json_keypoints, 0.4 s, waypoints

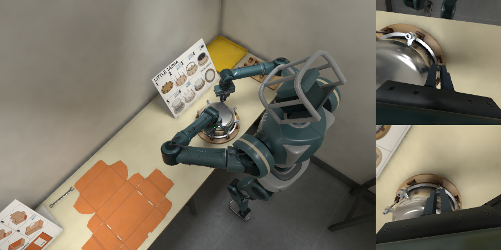R 465 -59 101, 1 3 -100, -41 -91 -4, 11. L 341 144 101, -1 -4 -100, -3 100 -4, 11. Base. Camera -118 604 1381, 40 -27 -88, -65 -76 -6
{"right": {"points": [463.1, -62.7, 220.6, 470.9, -44.4, 101.2, 458.3, -72.8, 100.1]}, "left": {"points": [342.4, 148.1, 220.5, 340.7, 158.9, 100.0, 341.7, 128.2, 101.2]}, "base": [0.0, 0.0, 0.000]}

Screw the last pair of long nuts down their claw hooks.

{"right": {"points": [464.6, -64.4, 220.0, 479.7, -40.5, 101.2, 454.1, -78.1, 99.1]}, "left": {"points": [342.3, 147.4, 220.1, 344.5, 165.2, 99.2, 337.7, 120.0, 101.1]}, "base": [0.1, 0.0, 0.000]}
